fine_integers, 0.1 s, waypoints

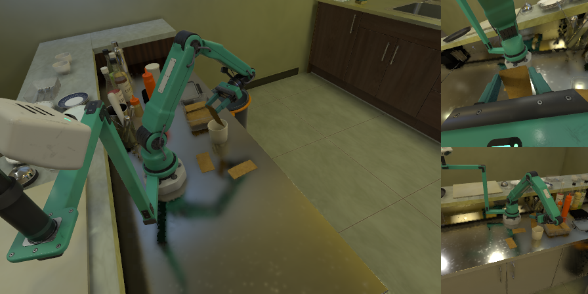R 242 154 1028, -80 -51 -33, -51 86 -9, 59. Camera 184 -698 1571, 6 74 -67, 98 -16 -8
24159,15416,102763,4563,-18753,4440,5936

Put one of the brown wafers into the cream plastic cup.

23774,18082,101684,5895,-17646,4525,5650
